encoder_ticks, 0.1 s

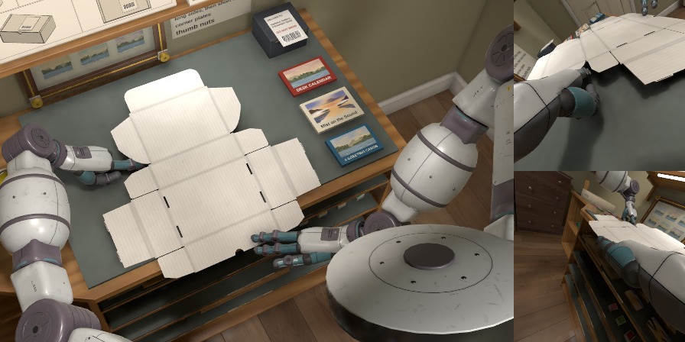R joints -53 140 21 134 143 38 -50, 444 -86 782, 4 25 -97, 66 71 22, 32, tips 72 128 92, 37 174 124, 6 188 128. L joints 83 34 -54 56 96 -81 -80, 844 266 819, 0 -1 -100, 0 100 -1, 0, tips 37 -102 107, 37 -177 119, 7 -50 80. Torso joints 462. Base. Camera -50 345 2261, 45 -26 -85, -46 -89 3
1447,3640,2281,3569,3670,2484,1480,32,72,128,92,37,174,124,6,188,128,2998,2436,1437,2680,3142,1129,1134,0,37,-102,107,37,-177,119,7,-50,80,462,0,0,2048

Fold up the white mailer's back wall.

1508,3650,2276,3583,3707,2453,1493,32,73,128,92,38,177,119,6,187,129,2998,2436,1437,2680,3142,1129,1134,0,36,-102,108,38,-177,119,7,-50,80,463,0,0,2048
